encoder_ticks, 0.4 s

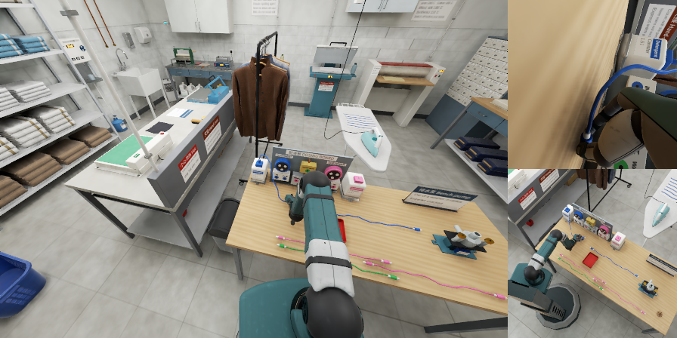R joints 12 78 92 -54 -68, 673 -154 813, 49 -67 -56, 81 59 0, 5, tips 15 31 124, 16 59 126, 6 43 68. Torso joints 769. Base. Camera 22 167 1726, 72 -5 -69, -7 -100 0
2183,2939,3098,1430,1276,5,15,31,124,16,59,126,6,43,68,769,0,0,2048

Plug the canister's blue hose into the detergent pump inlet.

2179,2918,3116,1434,1278,0,18,49,118,19,41,118,6,43,65,769,0,0,2048
